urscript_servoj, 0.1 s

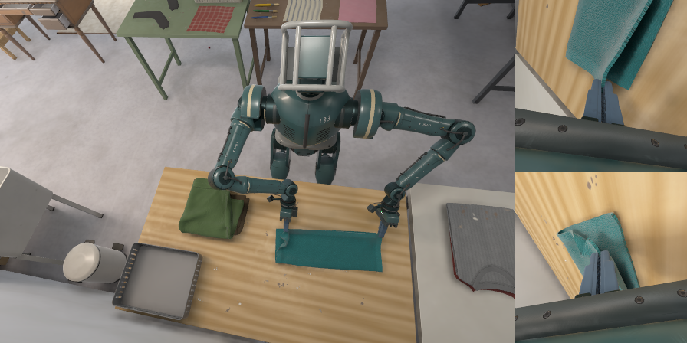R joints 85 15 -127 114 -153 76 38, 431 -48 852, 66 1 -75, -75 7 -66, 2. L joints 27 85 -70 123 9 -35 0, 404 360 856, 67 -5 -74, -74 -15 -66, 3. Torso joints 439. Base. Camera 705 -2 2035, -41 -17 -90, -15 98 -11
servoj([1.4756, 0.2645, -2.2111, 1.9876, -2.6774, 1.3333, 0.6551]) # right
rq_move(250) # right
servoj([0.4761, 1.4846, -1.2200, 2.1408, 0.1644, -0.6078, -0.0071]) # left
rq_move(249) # left
set_torso([0.439])
set_base([0.000, 0.000, 0.0000])

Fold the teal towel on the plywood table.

servoj([1.4629, 0.2634, -2.2241, 1.9914, -2.7106, 1.3402, 0.6688]) # right
rq_move(249) # right
servoj([0.4581, 1.4787, -1.2231, 2.1362, 0.1059, -0.6057, 0.0362]) # left
rq_move(255) # left
